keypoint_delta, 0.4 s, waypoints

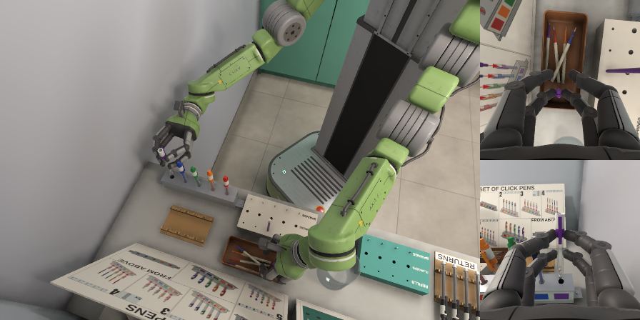R -207 696 421, -32 1 -95, -95 0 32, 7, tips 20 -11 146, 18 12 146, -18 11 146, -18 -11 146. L 65 791 178, -36 93 10, 26 0 96, 21, tips 19 19 147, 18 -18 147, -18 -14 150, -18 10 149. Base. Camera 833, -1 86 51, 100 2 0

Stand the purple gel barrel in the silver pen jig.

R500517499493500503507500498t499514493i499477489m499478489r499521490 L504392513501502498508503487i500500500m500515494r500489495
